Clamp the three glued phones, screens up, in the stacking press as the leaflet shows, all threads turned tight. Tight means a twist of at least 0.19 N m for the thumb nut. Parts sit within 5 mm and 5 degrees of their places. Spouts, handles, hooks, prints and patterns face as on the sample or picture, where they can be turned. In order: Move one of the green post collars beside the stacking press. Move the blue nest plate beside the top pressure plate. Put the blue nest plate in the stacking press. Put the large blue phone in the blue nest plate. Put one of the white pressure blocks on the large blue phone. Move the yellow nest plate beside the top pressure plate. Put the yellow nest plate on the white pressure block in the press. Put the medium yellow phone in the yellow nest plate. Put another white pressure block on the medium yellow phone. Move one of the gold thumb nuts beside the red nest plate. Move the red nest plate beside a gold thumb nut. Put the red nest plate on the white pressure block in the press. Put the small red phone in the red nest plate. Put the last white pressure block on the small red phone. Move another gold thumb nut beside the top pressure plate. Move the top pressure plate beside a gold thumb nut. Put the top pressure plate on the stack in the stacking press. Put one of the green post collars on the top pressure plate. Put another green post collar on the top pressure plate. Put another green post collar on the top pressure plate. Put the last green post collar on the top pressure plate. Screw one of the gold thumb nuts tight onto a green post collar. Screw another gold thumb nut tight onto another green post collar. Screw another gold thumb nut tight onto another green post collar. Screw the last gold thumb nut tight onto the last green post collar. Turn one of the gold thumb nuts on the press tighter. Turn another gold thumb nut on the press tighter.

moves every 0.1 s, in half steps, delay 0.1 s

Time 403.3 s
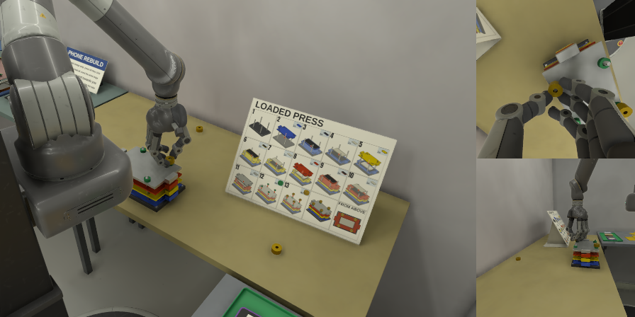C536 R460671487498600504409500459010t500482675i530517678m500515677r470497672e390534473

R507498493501518498500t500495500i500502499m500505500r500505501
Rt500485500i500513499m500513500r500520503
Rt500483500i500513500m500512501r500521504
Rt500488500i500509500r500523504
Rt500498501m500503501r500515503
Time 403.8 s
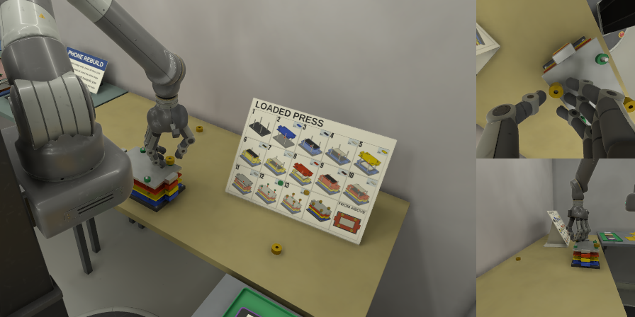C536 R461671486499600505406500466039t500466675i530529678m500528678r470520676e389535473

R500498500r500509502
R500486500500498500500r500505501
R500474503500494500500
R501466508500478500500
R503464519500460500500
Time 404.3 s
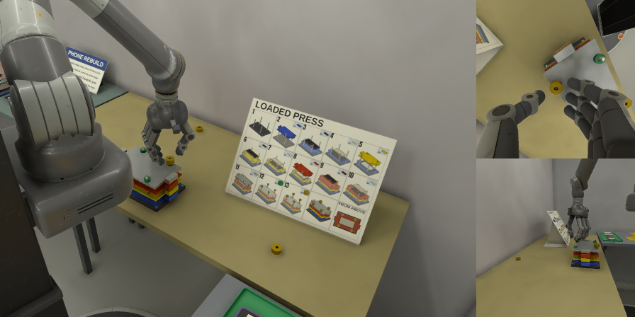C536 R461666487498600505409501459038t500468676i530529678m500529678r470529678e390531470

R505472528500442497500
R507482532501428496500
R506492536501420496500
R509500540501416496500
R507506542500414497500
